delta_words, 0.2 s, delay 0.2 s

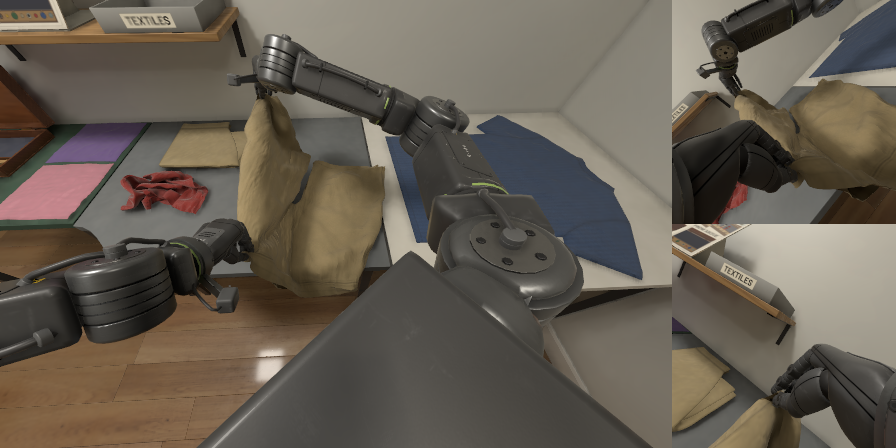R -187 263 588, -34 86 37, -21 -45 87, 0, tips 10 32 104, 18 41 105, 1 43 105, -10 38 102, -23 39 92. L -165 365 198, 3 98 19, -15 19 -97, 0, tips 13 -31 105, 19 -44 106, 3 -43 107, -11 -38 102, -23 -40 92. Base. Head -41 54. Camera 535, 0 82 58, 100 0 0

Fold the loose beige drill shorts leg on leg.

R left 53 away 2 ccw 2t508534480i497482490m503491494r500500500l500501500 L left 43 away 3 ccw 2t505464480i496523488m501514492r500499501l500500500 B476485487 E501500
